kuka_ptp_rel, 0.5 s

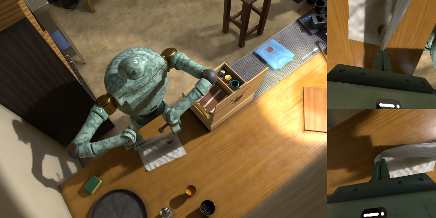R joints 120 68 -107 141 -114 94 -124, 358 -235 83, 0 10 -100, 22 97 9, 2. L joints 120 13 -102 108 -103 88 -37, 425 -10 102, 0 -5 -100, -97 23 -2, 2. Torso joints 218. Base. Camera 1007 -249 1650, -43 16 -89, 60 79 -15

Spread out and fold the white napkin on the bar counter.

R: PTP_REL {A1 -1.86, A2 -0.60, A3 -1.13, A4 -4.37, A5 -1.68, A6 -1.62, A7 -2.47}
R: GRIP(0.0)
L: PTP_REL {A1 -2.45, A2 -2.59, A3 -1.92, A4 -7.63, A5 -0.38, A6 -1.20, A7 -4.57}
L: GRIP(0.0)
